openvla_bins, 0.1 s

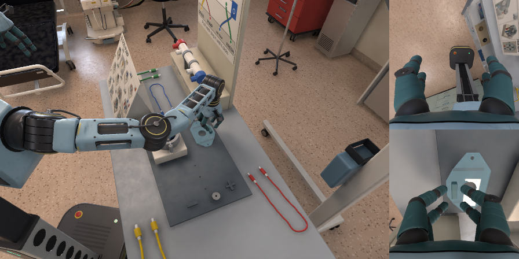R 69 -24 1024, 0 64 77, -93 28 -23, 22, tips 18 -19 131, 19 19 131, -19 19 131, -19 -20 131. L -692 -311 889, 0 63 78, 99 12 -10, 112, tips 19 66 131, 19 -66 131, -19 -66 131, -19 66 131. Base. Camera 848, 0 -63 -78

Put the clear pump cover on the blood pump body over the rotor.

128 131 131 129 128 128 60 128 128 128 128 128 128 128 128 128 128 128 128 128 128 128 128 128 128 255 128 128 128 128 128 128 128 128 128 128 128 128 128 128 128
